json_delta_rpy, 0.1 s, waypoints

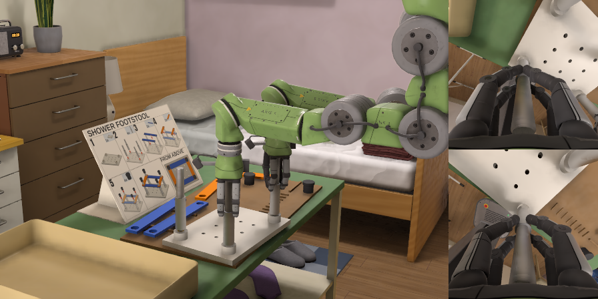R 438 -187 136, 0 0 -100, 45 -89 0, 9, tips 18 -13 147, 18 12 146, -18 8 147, -18 -6 147. L 514 47 139, 0 0 -100, 22 -98 0, 0, tips 19 6 146, 18 -7 147, -18 -10 146, -18 12 146. Base. Camera 141 1481 741, 25 -93 -29, -97 -26 1

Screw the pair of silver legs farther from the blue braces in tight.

{"right": {"position": {"x": 0.6, "y": -0.6, "z": -0.3}, "rotation": {"roll": 0.0, "pitch": 0.1, "yaw": -27.5}, "grip": 0.00, "thumb": {"thumb_x": 0.0, "thumb_y": 8.0, "thumb_z": -3.0}, "index": {"index_x": 0.0, "index_y": -9.0, "index_z": -3.0}, "middle": {"middle_x": 0.0, "middle_y": -8.0, "middle_z": -4.0}, "ring": {"ring_x": 0.0, "ring_y": 8.0, "ring_z": -4.0}}, "left": {"position": {"x": 1.1, "y": -0.4, "z": -0.6}, "rotation": {"roll": 0.0, "pitch": 0.1, "yaw": -27.5}, "thumb": {"thumb_x": -0.1, "thumb_y": -7.7, "thumb_z": -3.6}, "index": {"index_x": 0.0, "index_y": 9.6, "index_z": -5.4}, "middle": {"middle_x": 0.0, "middle_y": 9.6, "middle_z": -4.5}, "ring": {"ring_x": 0.0, "ring_y": -10.2, "ring_z": -3.7}}, "base": {"forward": -0.1, "left": -0.3, "turn_left": 0.0}}
